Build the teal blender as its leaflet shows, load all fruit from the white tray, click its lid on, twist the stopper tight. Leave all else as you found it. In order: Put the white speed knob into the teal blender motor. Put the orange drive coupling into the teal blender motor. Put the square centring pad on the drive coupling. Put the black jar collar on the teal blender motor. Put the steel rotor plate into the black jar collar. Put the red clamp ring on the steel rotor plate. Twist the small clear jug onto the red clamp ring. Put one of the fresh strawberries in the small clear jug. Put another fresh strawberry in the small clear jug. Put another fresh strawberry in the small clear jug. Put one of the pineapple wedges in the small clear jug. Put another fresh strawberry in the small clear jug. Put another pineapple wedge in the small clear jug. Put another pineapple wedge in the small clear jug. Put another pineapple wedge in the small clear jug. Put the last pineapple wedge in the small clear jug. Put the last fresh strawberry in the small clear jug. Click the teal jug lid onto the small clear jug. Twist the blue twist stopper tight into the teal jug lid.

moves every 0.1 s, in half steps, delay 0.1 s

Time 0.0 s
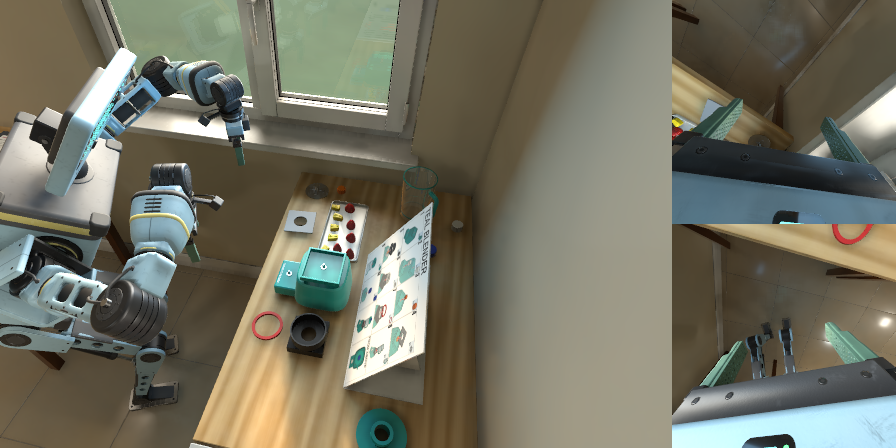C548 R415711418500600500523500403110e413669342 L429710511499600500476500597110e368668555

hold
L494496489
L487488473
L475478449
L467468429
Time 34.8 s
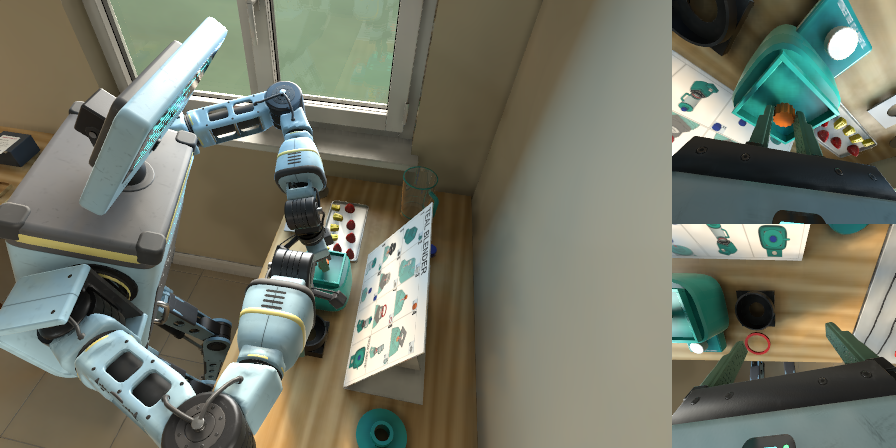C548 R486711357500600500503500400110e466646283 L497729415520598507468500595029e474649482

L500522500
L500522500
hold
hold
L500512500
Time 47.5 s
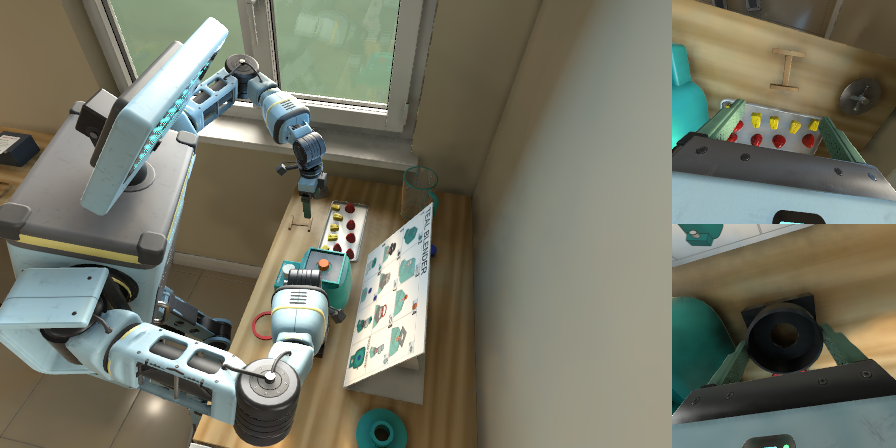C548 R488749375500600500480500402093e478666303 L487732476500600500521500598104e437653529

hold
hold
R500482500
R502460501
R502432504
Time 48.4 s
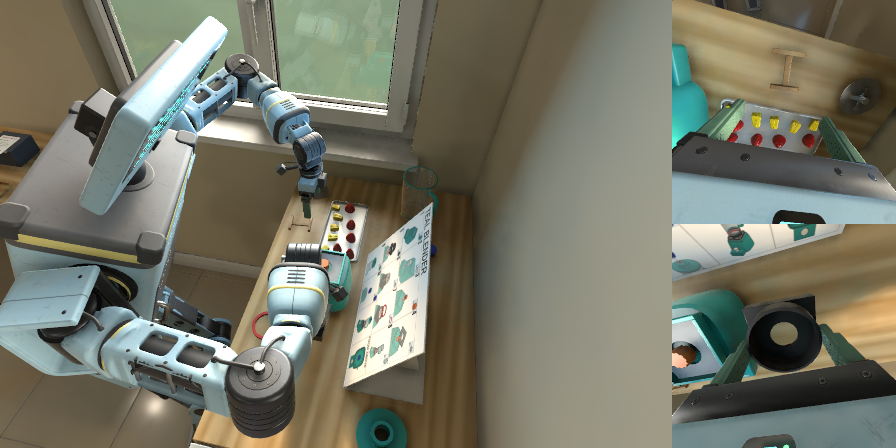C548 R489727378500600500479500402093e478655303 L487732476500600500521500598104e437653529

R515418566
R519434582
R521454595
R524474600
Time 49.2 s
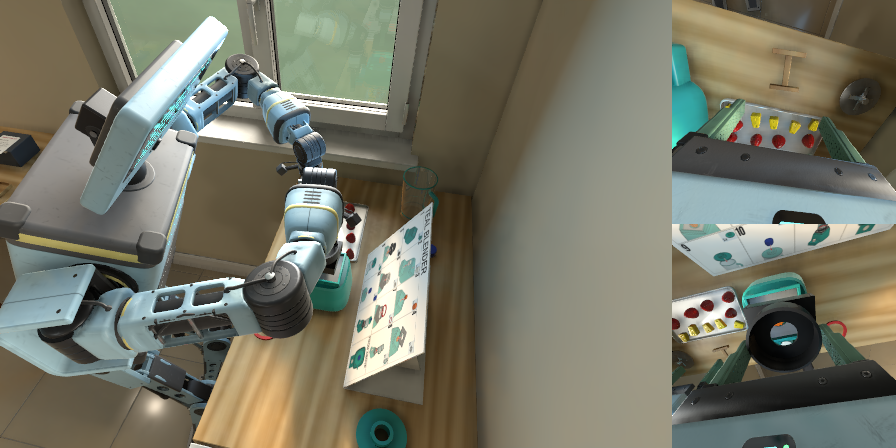C548 R497709413500600499480499402093e482646336 L487732476500600500521500598104e437653529

R502502507
hold
hold
hold
hold
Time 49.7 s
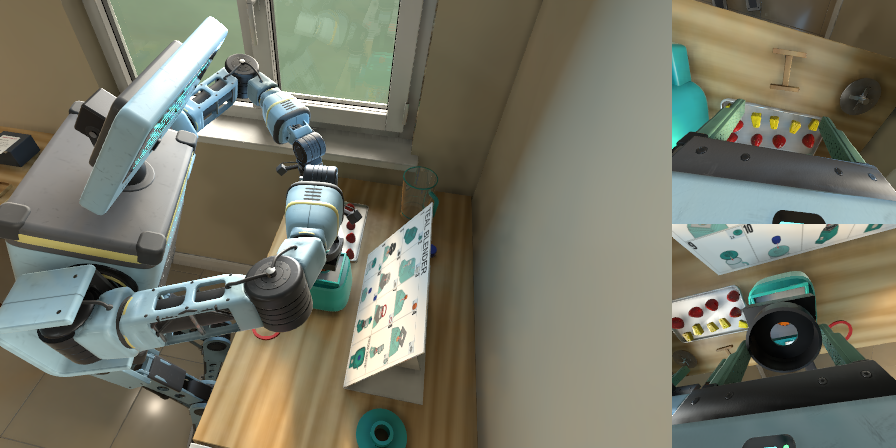C548 R497709415500600500480500402093e482647339 L487732476500600500521500598104e437653529

hold
R501518498
R504538498500498500500
R504544498500496500500e503518500
R503538500500496500500e502514501
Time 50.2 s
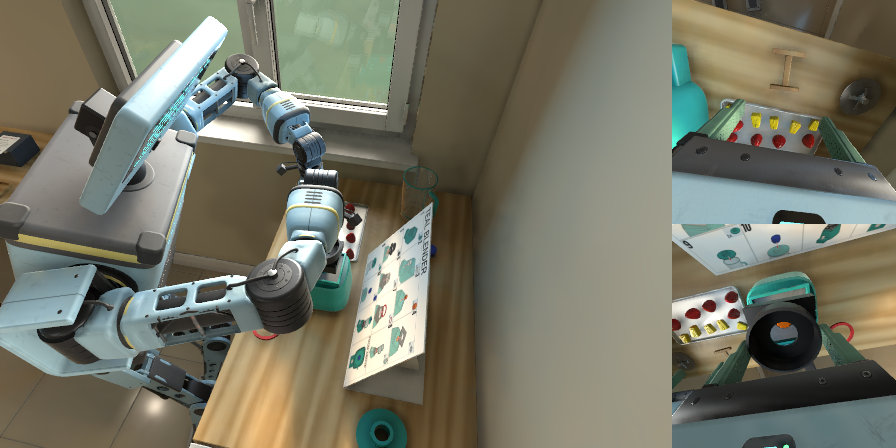C548 R498713414500600500481500402093e482649339 L487732476500600500521500598104e437653529

R500522500e500508500
R500506500
hold
hold
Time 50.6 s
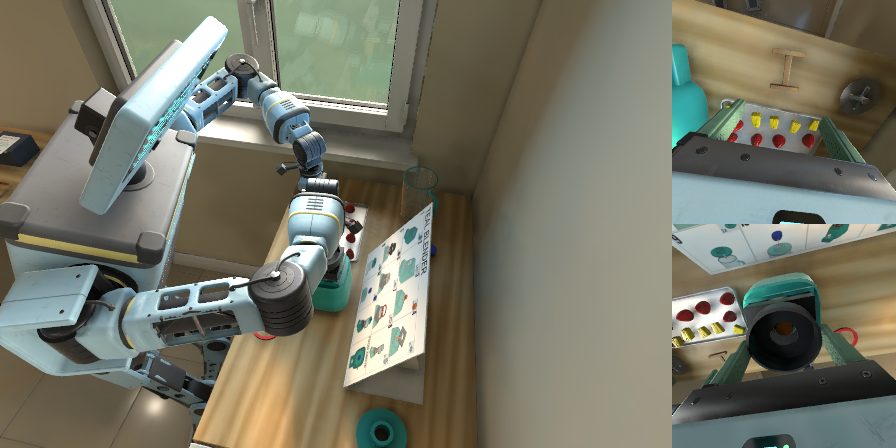C548 R498719414500600500483500402093e482651339 L487732476500600500521500598104e437653529

R500504500
R500510500
R498512499
R500510500
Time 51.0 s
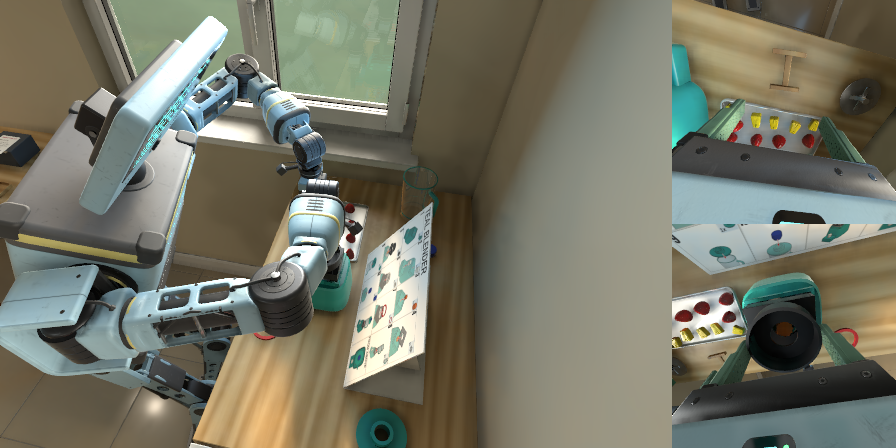C548 R498720414500600500483500402093e482652339 L487732476500600500521500598104e437653529

hold
R500502500502498501500
hold
R500500500500500500500
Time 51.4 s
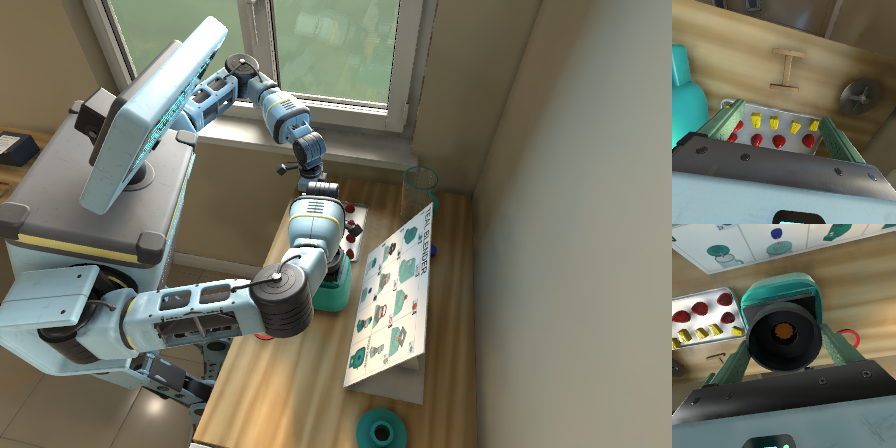C548 R498721414500600500483500401093e483653339 L487732476500600500521500598104e437653529

hold
R500506500
R500510500
R500508500
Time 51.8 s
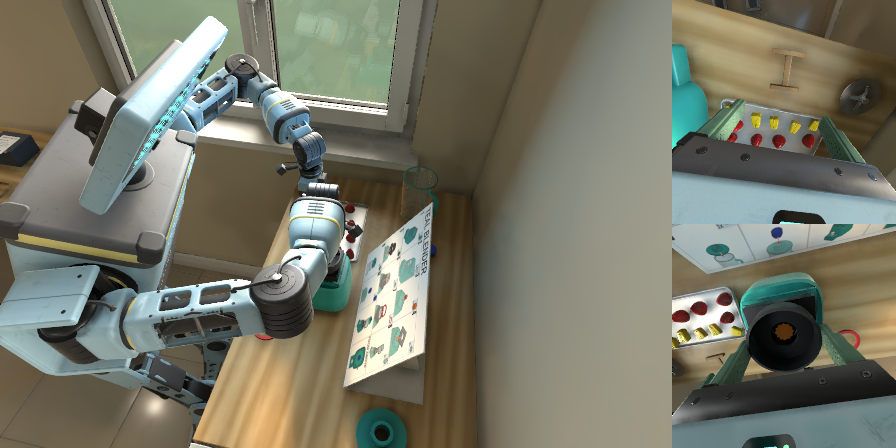C548 R498722414500600500483500401093e483653339 L487732476500600500521500598104e437653529

hold
hold
R500500500
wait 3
R500500500500500500515
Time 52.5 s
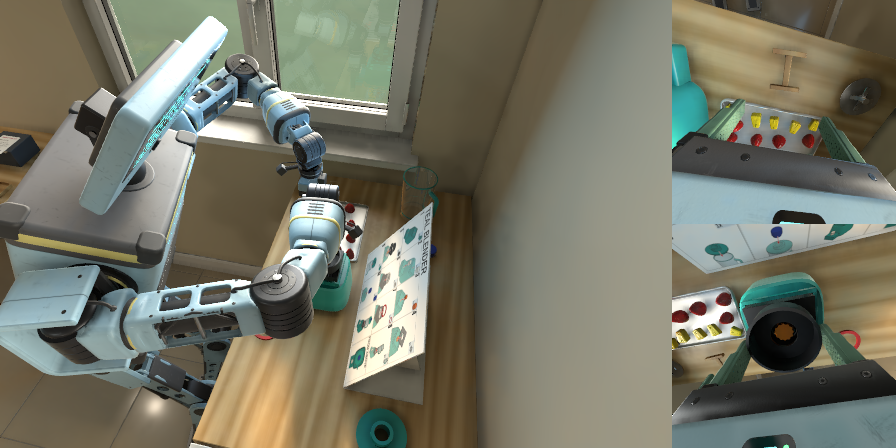C548 R498722414500600500483500401093e483654339 L487732476500600500521500598104e437653529

hold
hold
hold
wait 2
R500482500 L501504514500488500460
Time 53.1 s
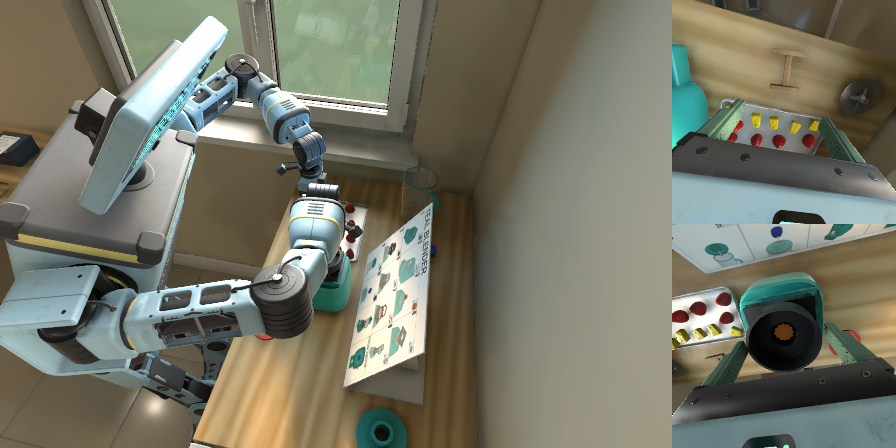C548 R498722414500600500483500401108e483654339 L487732476500600500521500598104e437653529

R501464496 L502508531500478500460
R501454480 L505510544500470500460
R504454459 L505510549500464500460
R506458431 L504512551500464500468
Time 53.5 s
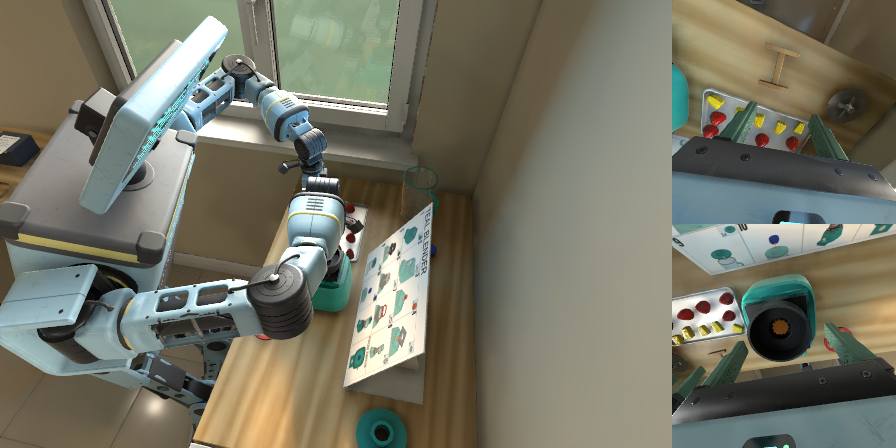C548 R498715411500600500483500401108e482650337 L488734483500600500502500600065e434654531

R506464410 L504512554500464500500
R509468402 L504512551500462500500
R510470400 L504510551501462498500
R508474399498500499500e475482410 L505512552501462498500e482500508
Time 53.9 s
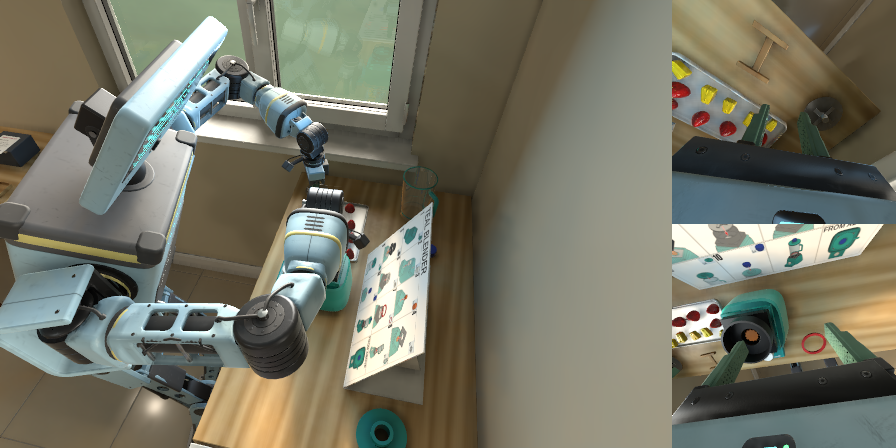C548 R500707392500600500483500401108e481646319 L488737494500600500474500597040e428656534

R507476400e470484410 L505512552500464500500
R508478399e465492412 L505510552500464500500
R508480399e461494416 L502512552500462500500
R507482400 L504512551500462500500
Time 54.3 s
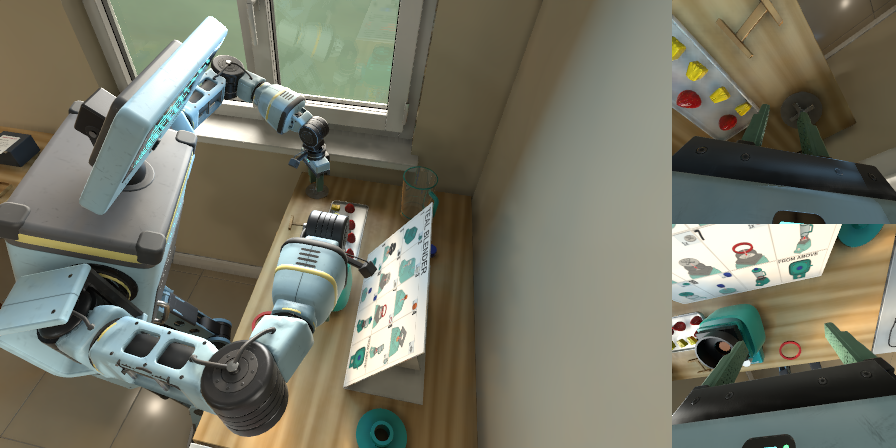C548 R502701369501600500483500401108e475643299 L489739506500600500448500585040e424657535

R508482406 L504512551500464500500
R508486427 L503510542500470500500
R505492451 L504506532500478500500
R503496476 L503504518500488500500
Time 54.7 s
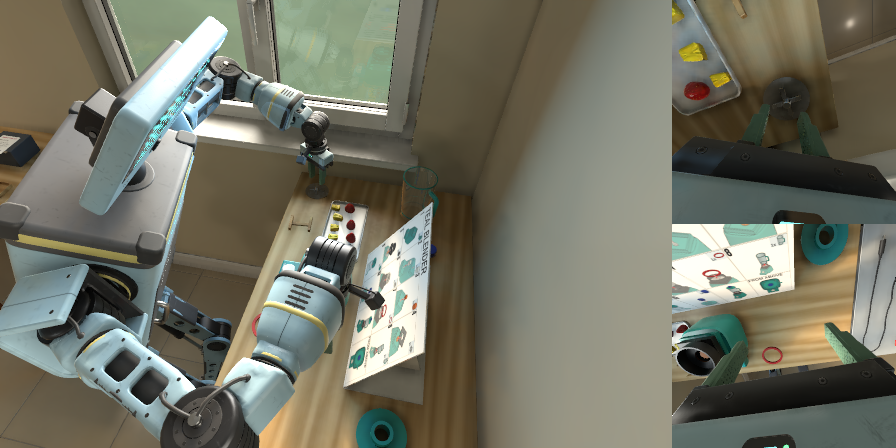C548 R504698351501600500483500401108e466643284 L490741516500600500428500570040e422659536

hold
hold
hold
hold
L497514497
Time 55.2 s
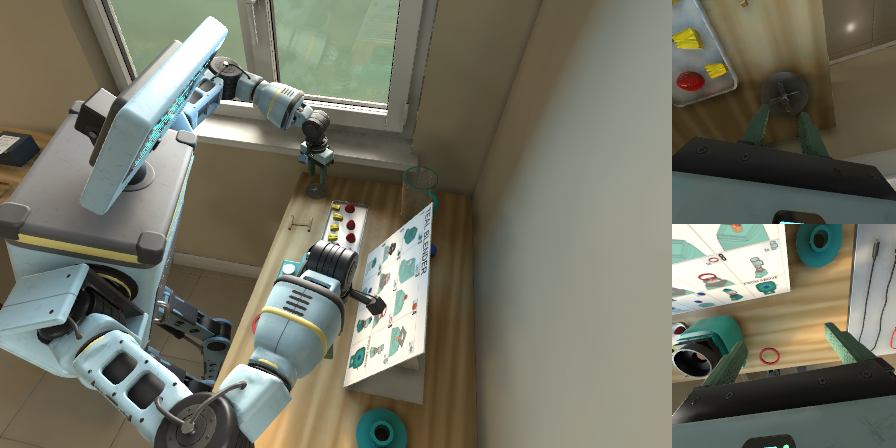C548 R504698349501600500483500401108e465644282 L490742517500600500426500567040e422659536

L495528496
L495538496
L498540496
L500534497
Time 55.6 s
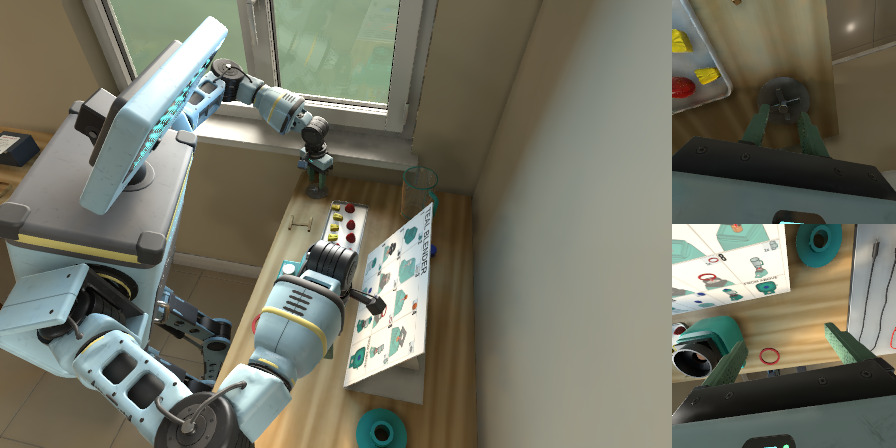C548 R504698349501600500483500401108e465644282 L489748516499600500426500567040e423660536

L501524498
L500512500
hold
hold
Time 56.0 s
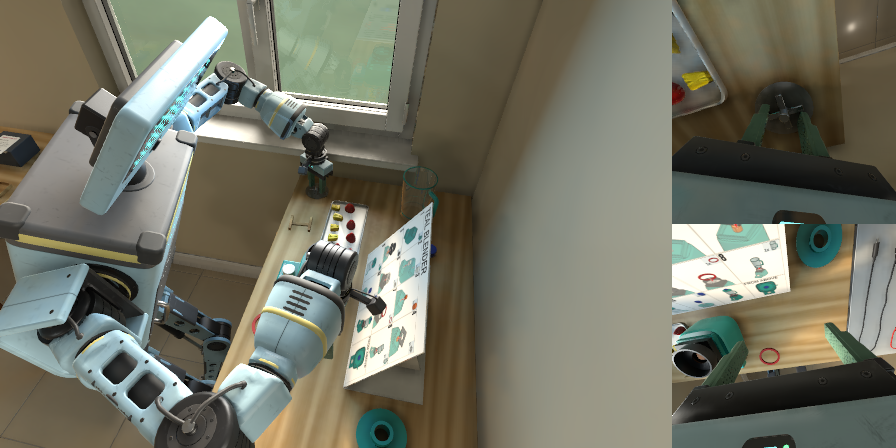C548 R504698349501600500483500401108e465644282 L489753516499600500426500567040e424662535

L500500500500498500460
hold
hold
hold
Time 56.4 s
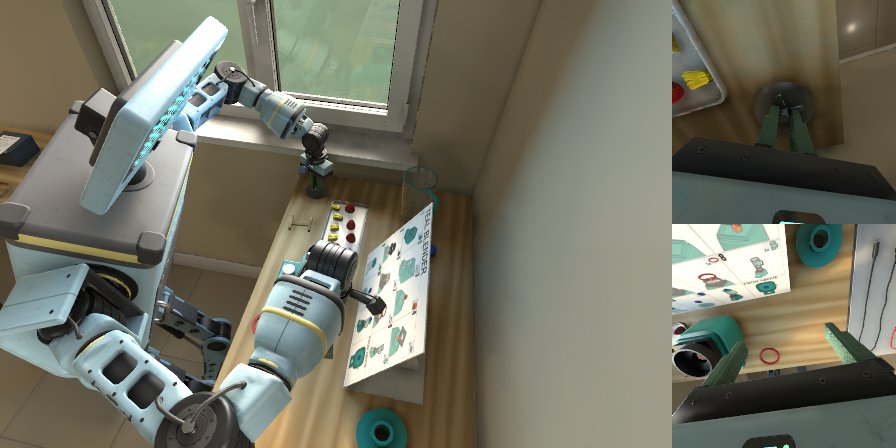C548 R504698349501600500483500401108e465644282 L489753516499600500425500567016e424662535

hold
hold
L500482500
L500462497501502498500e492484503
R500500500 L500440484501504498500
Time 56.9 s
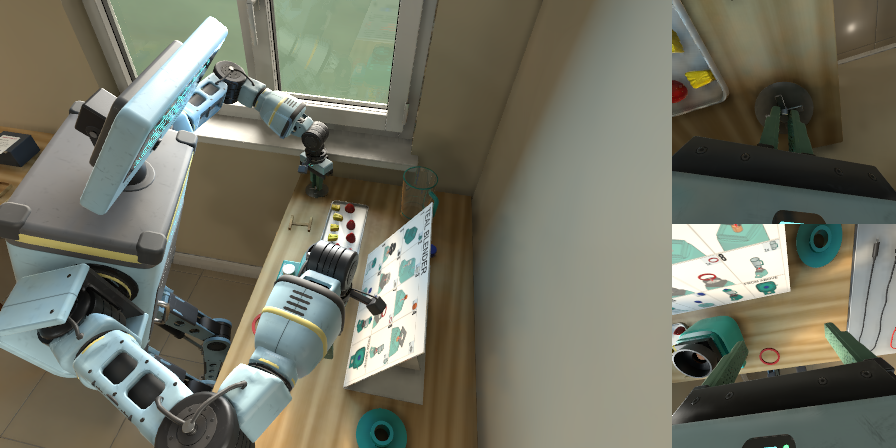C548 R504698349500600500483500401108e465644282 L489751516499600500425500567013e424662536

L501428469500504500500
L504424450499506502500
L505428433499506502500
L506436420500506500500
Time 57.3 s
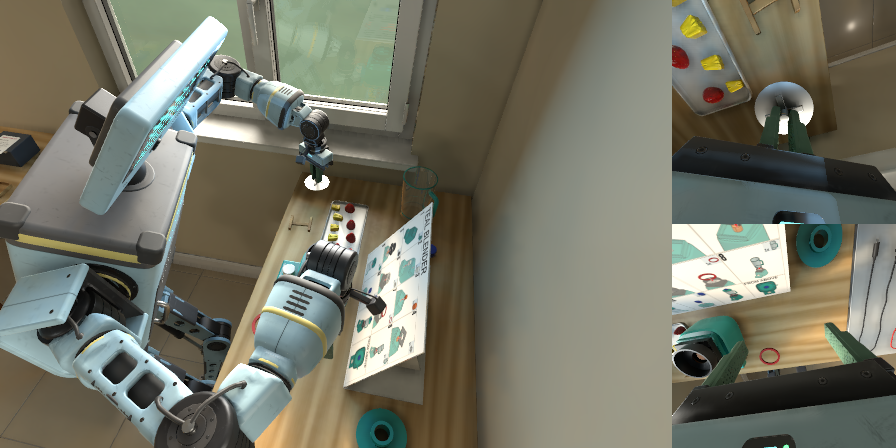C548 R504698349501600500483500401108e465644282 L490735508500600500428500570013e422657536

L507442413500508500500e536472483
L506450410500508500500e542470479
L506454407500506500500e550474472
L506458405499506502500e554476468
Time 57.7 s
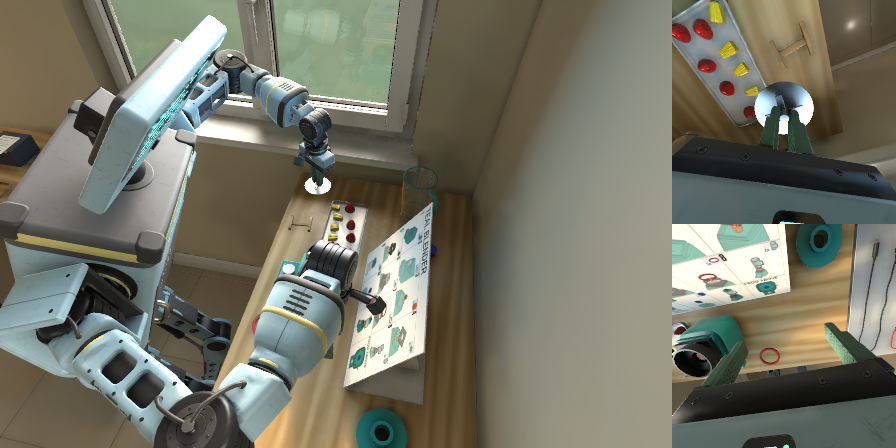C548 R504698349501600500483500401108e465643282 L491722489500600501432500574013e429652533

L507462403499508502500e556472463
L507464400498508499500e559472456
Re498498499 L507468400498506499500e558472452
L506470402500506500500e557476449
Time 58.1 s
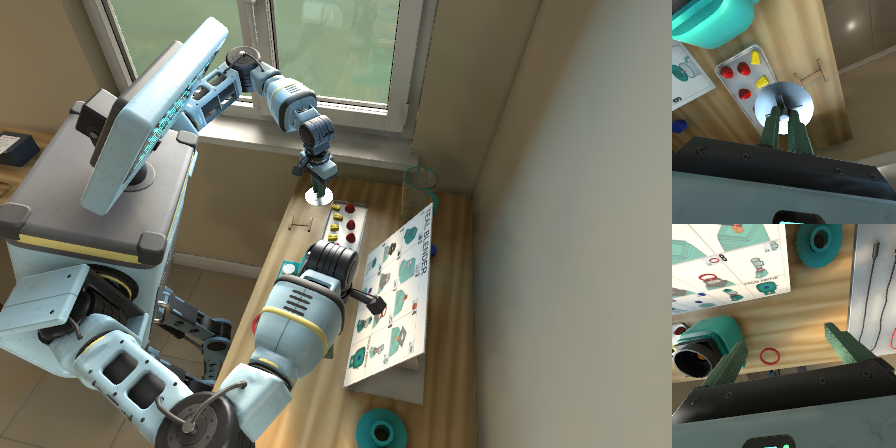C548 R504698349500600499483499401108e465644282 L493715467500600500436500577013e441646525

L508470399498506499500e557472441
L506480399499508502500e558482436
L507474397498508499500e553476430
L506482399500506500500e551480425
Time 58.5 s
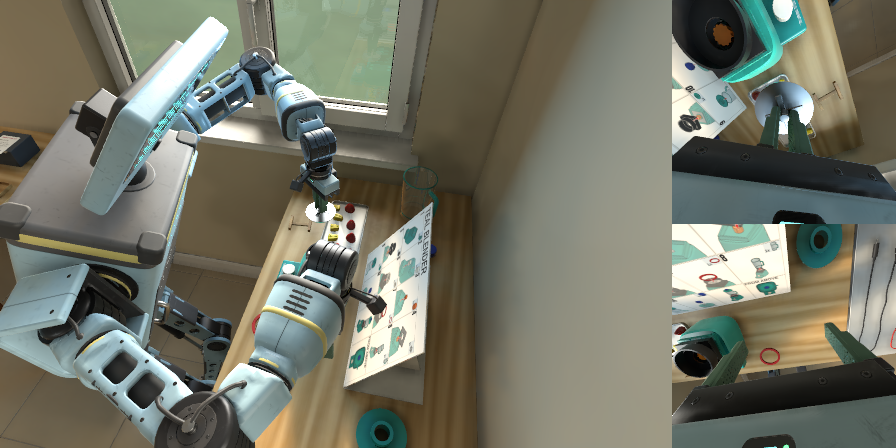C548 R504698349501600499483500401108e465643282 L495709445500600500440500580013e455640512

L507482397500506500500
L504492400500506500500
L508494406498506499500
L506506429498506499500
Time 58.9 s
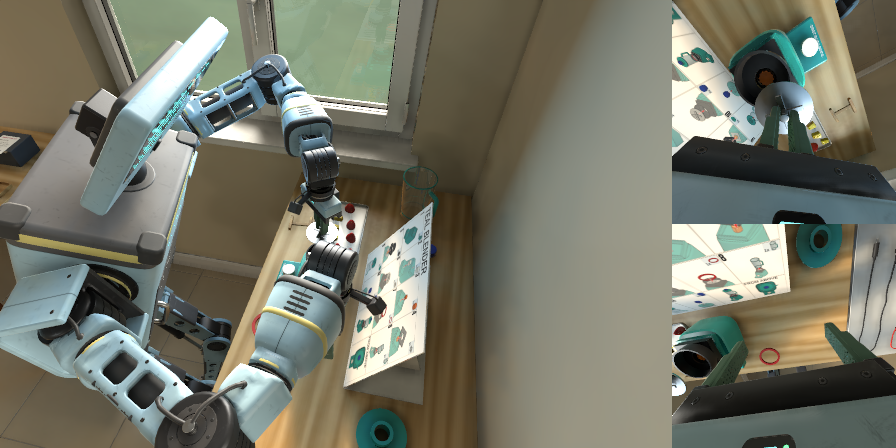C548 R504698349501600499483500401108e465644282 L497705423500600501444500583013e466637494

L502512454e517502459
L500508479e506496481
L500502494
hold
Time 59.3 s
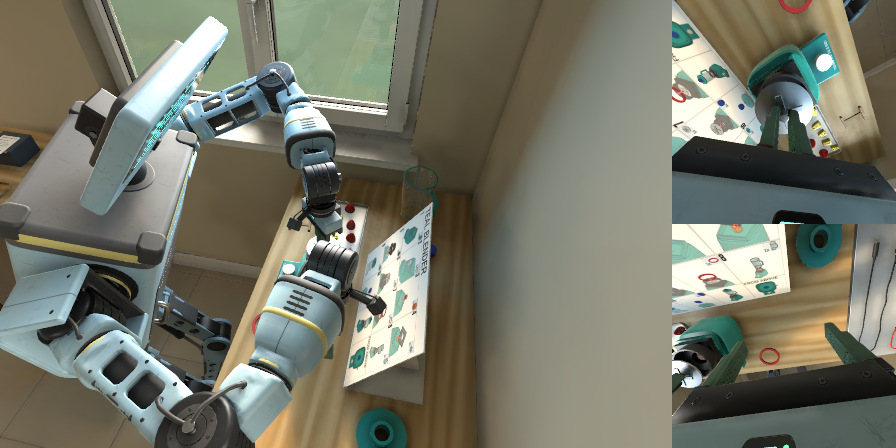C548 R504698349501600500483500401108e465643282 L497707414501600500446500584013e470637485

hold
hold
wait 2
L502510501
L502522501
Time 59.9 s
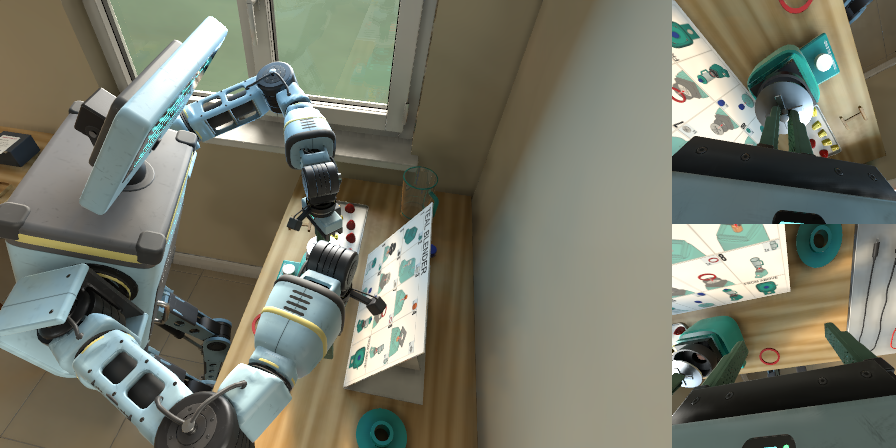C548 R504698349501600500483500401108e465643282 L497707414501600500446500584013e470637485

L502528501
L500524500500502500500
L500518500
L500514500
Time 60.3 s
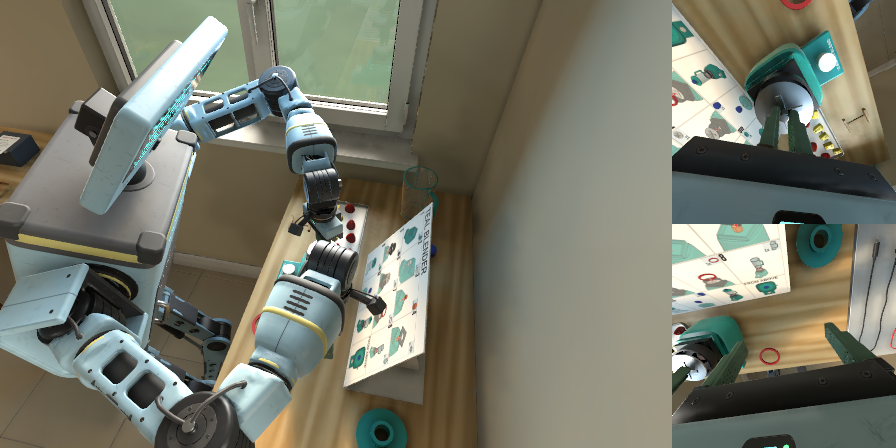C548 R504698349501600500483500401108e465643282 L497713415501600500446500584013e471640485

L500512500
L500510500
hold
hold
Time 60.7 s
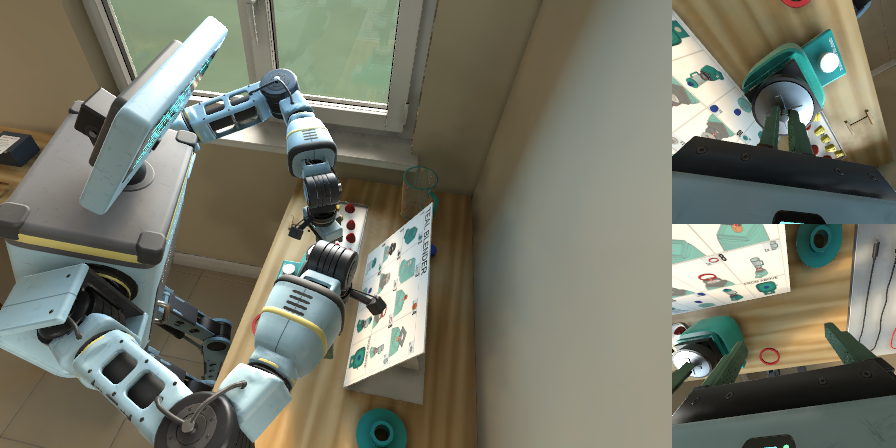C548 R504698349501600500483500401108e465643282 L497716415501600500446500584013e471642484

hold
L500514500
L500528500500498500500
L500530500
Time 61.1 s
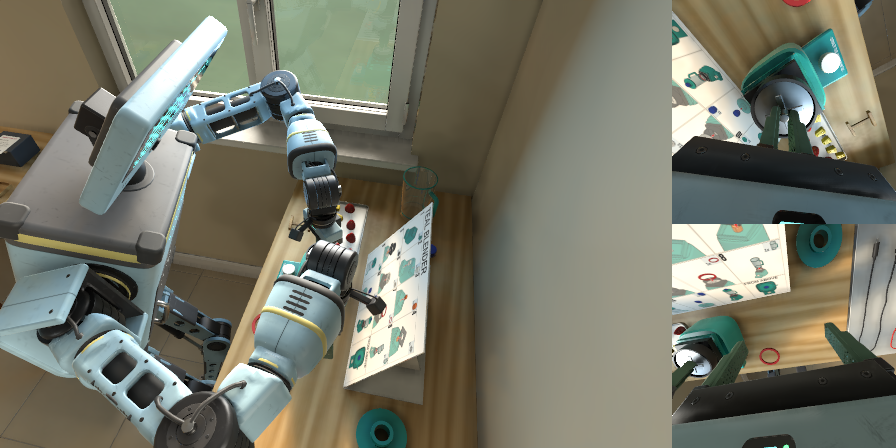C548 R504698349501600500483500401108e465643282 L497718415501600500446500584013e471643484

L500522500
hold
hold
hold
L500504500500500500513
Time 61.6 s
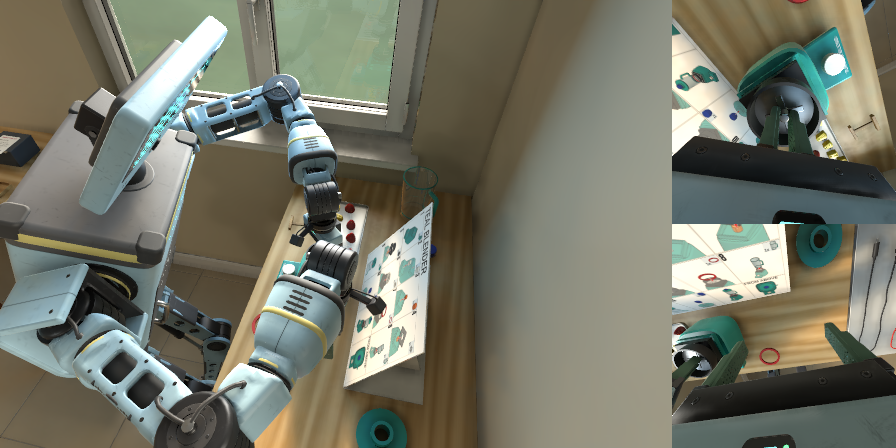C548 R504698349501600500483500401108e465643282 L497721415501600500446500584013e472645484

hold
hold
hold
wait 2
L499480502
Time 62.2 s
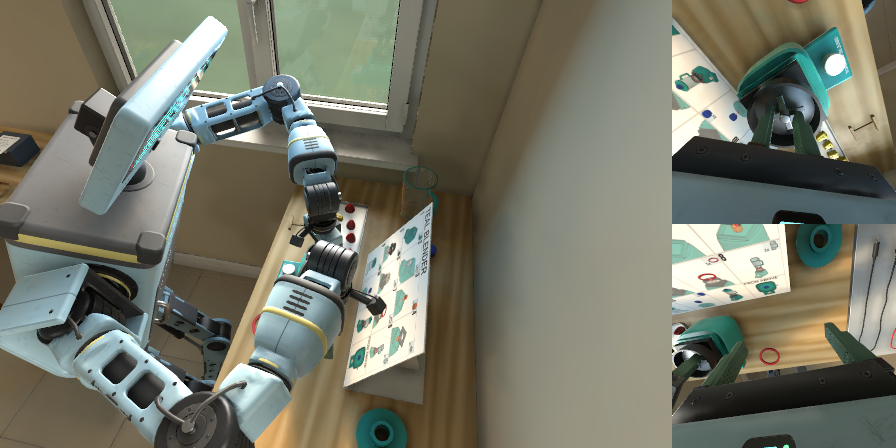C548 R504698349501600500483500401108e465643282 L497722415501600500446500584026e472645484

L496462499500500500508e494474500
L486458488
L470468477
L452484461
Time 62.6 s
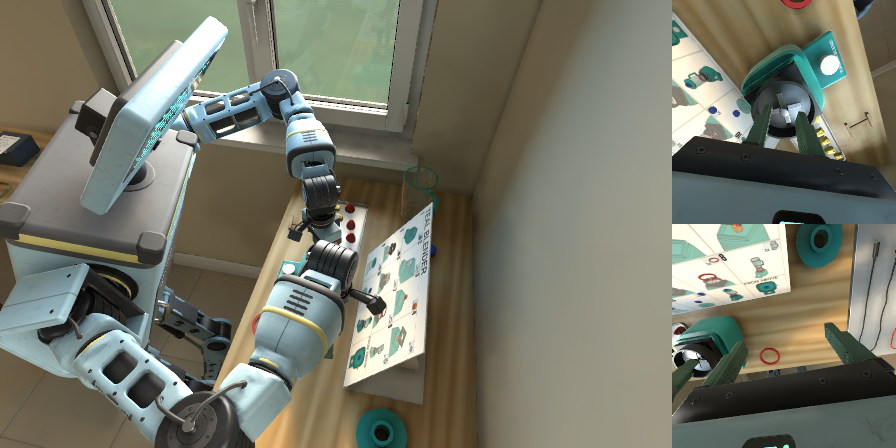C548 R504698349501600499483500401108e465643282 L496716414501600500446500584034e471641484

L432500447
L423516439e512496450
L423528439e513500442
L425542440499500502500e514512438
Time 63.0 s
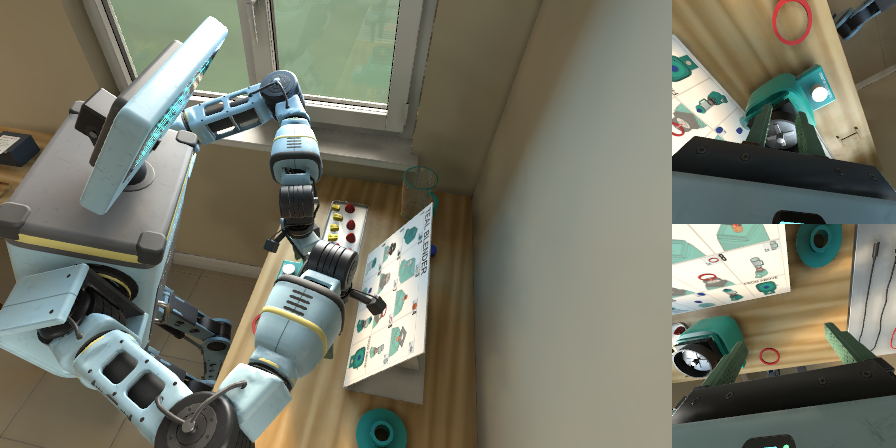C548 R504698349501600499483500401108e465643282 L483715403501600500446500584034e473639476

L427552444e514520435
L434560448
L441572455
L455582463
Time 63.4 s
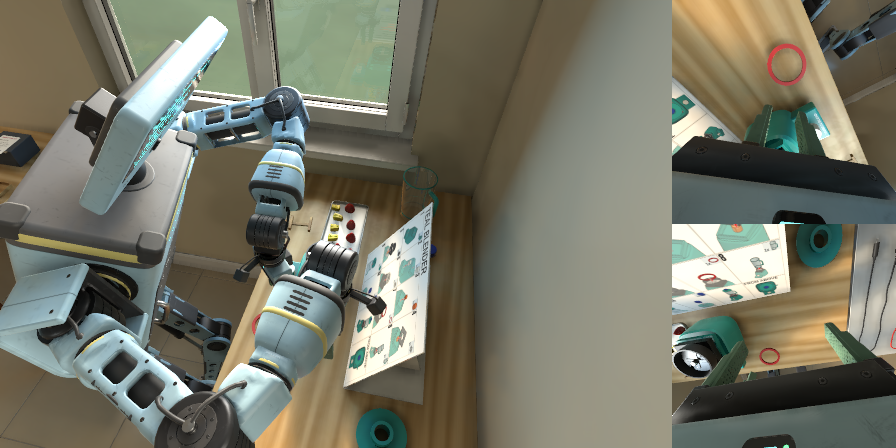C548 R504698349500600499483500401108e465643282 L467726391500600500446500584034e476643461

L467584474
L482568487
L494546495e500526484
L498524499e499510492
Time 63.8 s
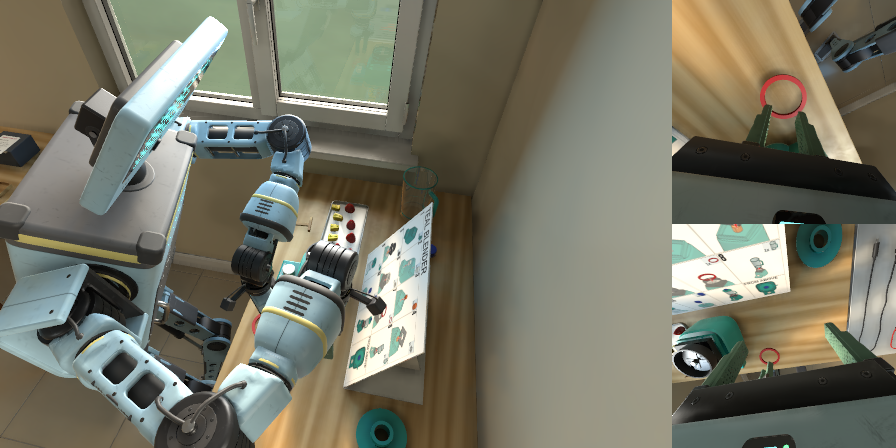C548 R504698349501600500483500401108e465643282 L459743385500600500446500584034e478655451

hold
hold
hold
L500500500
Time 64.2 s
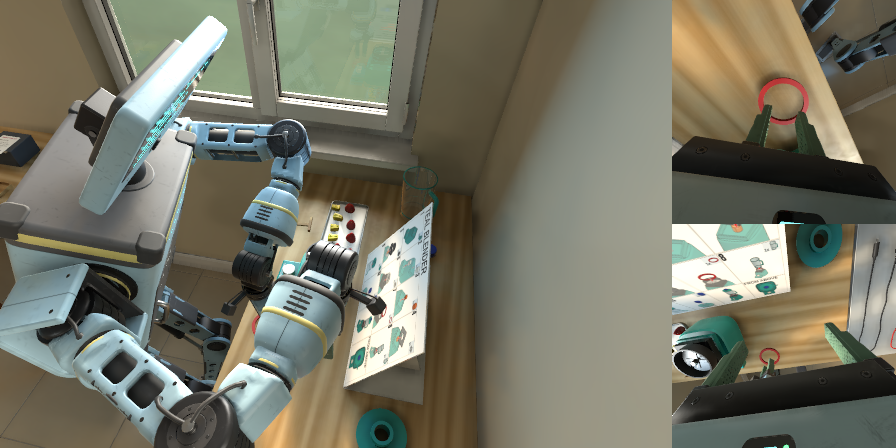C548 R504698349501600500483500401108e465643282 L459746384500600500446500584034e478656450

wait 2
L500514500
L502528501
L503540500
L502544501
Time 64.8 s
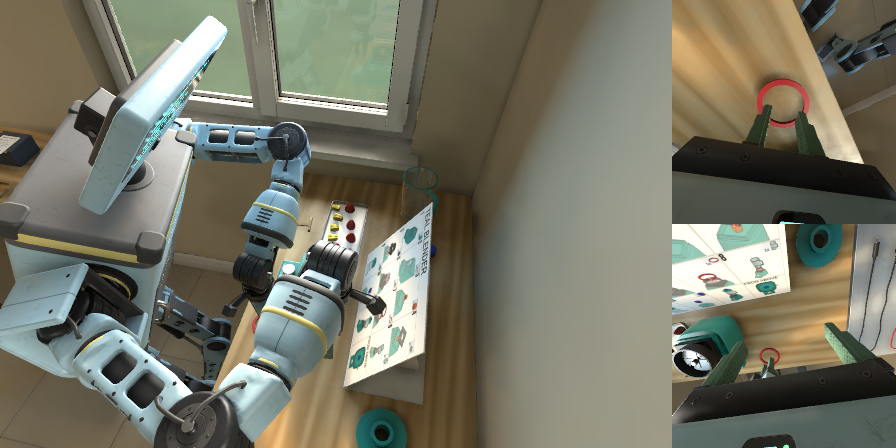C548 R504698349501600500483500401108e465643282 L459749385500600500446500584034e478658450

L500536500500494500500
L500522500500490500523
L500508500500498500500
L500502500500508500500
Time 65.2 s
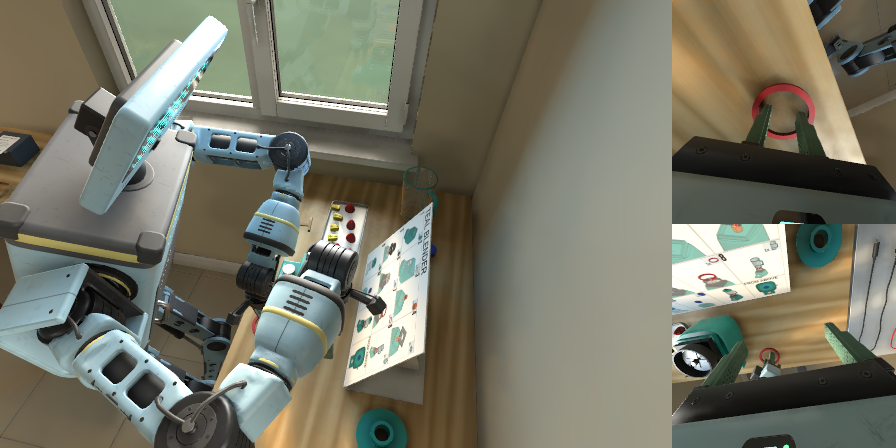C548 R504698349501600500483500401108e465643282 L459757385500600500442500582041e478664449

hold
hold
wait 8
L500498500
L500482500e502482501
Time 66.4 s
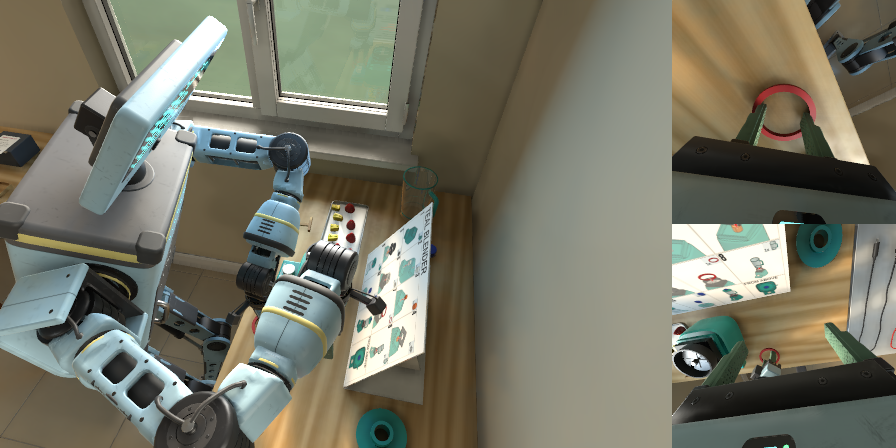C548 R504698349501600500483500401108e465643282 L459757385500600500445500584049e478664449

L500464500500502500500e502468507
L502440501500504500500e501458511
L503422503500506500500e500448518
L506408505500508500500e497440524
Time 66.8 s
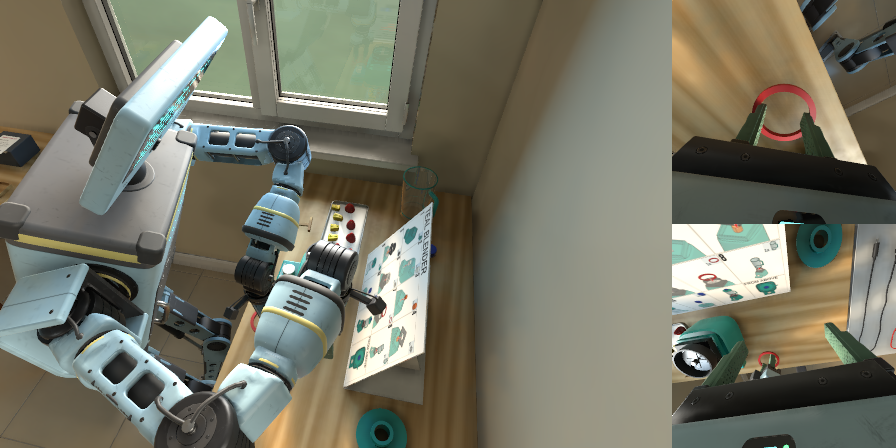C548 R504698349501600500483500401108e465643282 L460749385500600500447500585049e478658450

L511400509500510500500e494436532
L517402514500510500500e491440537
L524404521502508501500e490448542
L535410527502508501500e488452548
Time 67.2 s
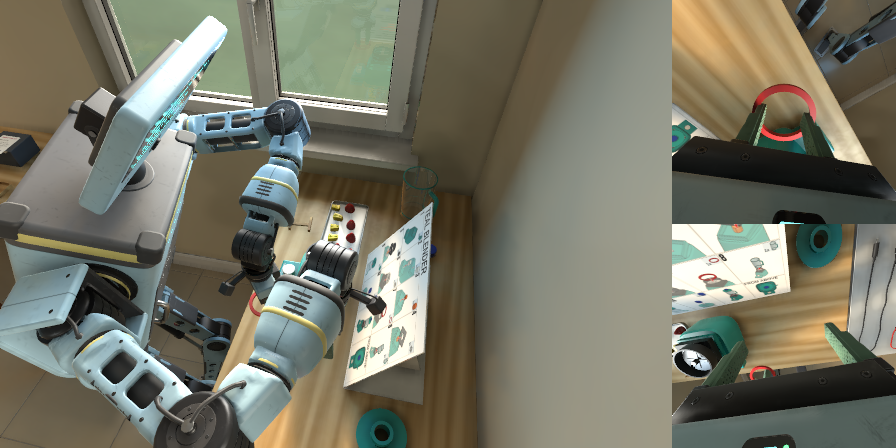C548 R504698349501600500483500401108e465643282 L462728387501600499453501588049e476644457

L546416535502510501500
L559432545500510500500
L569454555500508500500
L577476561502508501500
